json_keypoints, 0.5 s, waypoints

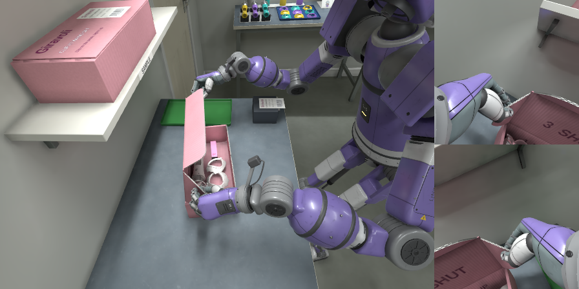R 582 -207 1006, 45 69 -56, 85 -53 3, 0, tips 16 41 122, 17 54 124, 7 45 63, -10 43 56. L 583 207 1006, 44 -70 -56, -86 -52 -3, 0, tips 16 -38 124, 20 -52 125, 4 -51 125, -12 -50 121. Base. Camera 523 555 1552, 0 -69 -73, -100 7 -6
{"right": {"points": [528.0, -290.0, 1073.4, 573.4, -201.6, 1005.5, 590.4, -212.1, 1006.1], "thumb": [16.0, 41.4, 122.2], "index": [16.5, 54.0, 123.5], "middle": [6.7, 45.3, 62.8], "ring": [-9.8, 42.8, 55.8]}, "left": {"points": [529.8, 291.0, 1073.2, 574.4, 201.9, 1005.6, 591.6, 212.2, 1006.3], "thumb": [15.8, -38.0, 123.9], "index": [20.4, -51.9, 125.1], "middle": [4.2, -50.5, 125.2], "ring": [-11.8, -50.1, 120.5]}, "base": [0.0, 0.0, 0.000]}

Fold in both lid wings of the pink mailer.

{"right": {"points": [467.8, -215.8, 1055.3, 551.2, -156.8, 991.6, 561.4, -173.9, 992.1], "thumb": [16.8, 55.3, 116.6], "index": [18.6, 41.7, 118.1], "middle": [6.6, 45.4, 62.8], "ring": [-9.8, 42.6, 56.0]}, "left": {"points": [467.6, 219.4, 1055.7, 550.9, 159.5, 992.7, 561.2, 176.6, 993.2], "thumb": [17.1, -56.4, 116.4], "index": [20.1, -41.6, 120.4], "middle": [4.8, -44.2, 121.8], "ring": [-11.7, -49.9, 120.3]}}
